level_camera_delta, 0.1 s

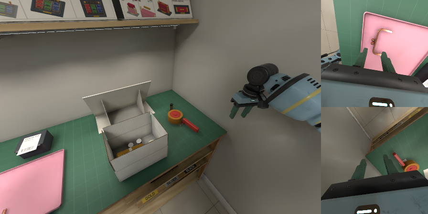R 371 383 418, 0 100 3, -99 0 -13, 50. L -642 529 48, 0 100 1, -48 -1 88, 40. Base. Camera 628, 0 62 78, 100 0 0

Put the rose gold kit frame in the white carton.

R500500500 L492503494500503501500 B500500500
